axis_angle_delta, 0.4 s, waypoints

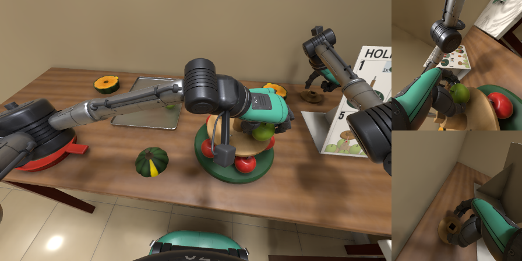R 690 -445 54, 25 -8 -96, -17 -98 4, 50, tips 15 14 125, 23 79 125, 7 79 125, -10 40 66, -21 39 59. L 380 -140 141, 32 -26 -91, -4 96 -29, 47, tips 15 -15 124, 24 -76 125, 6 -77 125, -10 -43 56, -22 -42 51. Base. Head 4 44. Camera 133 6 432, 62 5 -78, 7 -100 -1

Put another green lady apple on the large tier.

right gripper: 5.0; index: 0.0 0.0 0.0; ring: 0.0 0.0 -0.1; little: 0.0 0.0 0.0
left position: 0.0 0.1 -0.4; gripper: 3.2; thumb: 0.2 -1.5 -0.2; index: -0.1 0.7 -0.1; middle: 0.0 0.7 -0.2; ring: 0.0 0.0 0.0; little: 0.0 0.0 0.0
base: 0.0 0.0 0.0
